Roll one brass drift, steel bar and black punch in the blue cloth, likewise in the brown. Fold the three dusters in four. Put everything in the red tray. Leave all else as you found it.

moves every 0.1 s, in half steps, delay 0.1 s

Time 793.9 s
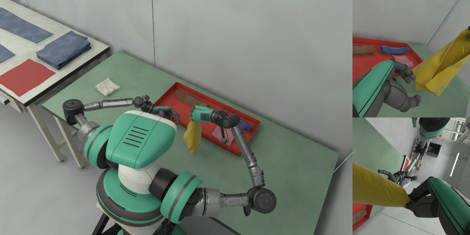C548 R528728469487547587401500485000t516547623i525553626m506548626r490543556l478542551e588742366 L501770484553542426419500442036t515479624i524428626m506428625r490460566l479461559e376745480

hold
hold
hold
hold
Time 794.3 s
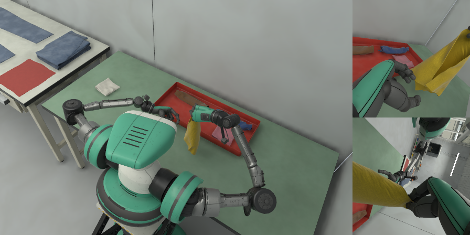C548 R528728469487547587401500485000t516547623i525553626m506548626r490543556l478542551e588742366 L501770484553542426419500442036t515479624i524428626m506428625r490460566l479461559e376745480

hold
hold
Rm497480486
hold
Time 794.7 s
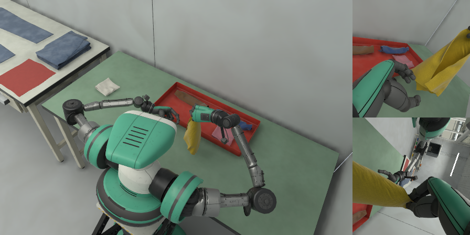C548 R528728469487547587401500485000t516547623i525553626m506548626r490543556l478542551e588742366 L501770484553542426419500442036t515479624i524428626m506428625r490460566l479461559e376745480

hold
hold
hold
hold
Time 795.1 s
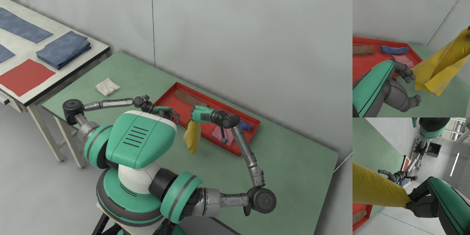C548 R528728469487547587401500485000t516547623i525553626m506548626r490543556l478542551e588742366 L501770484553542426419500442036t515479624i524428626m506428625r490460566l479461559e376745480

hold
hold
hold
hold
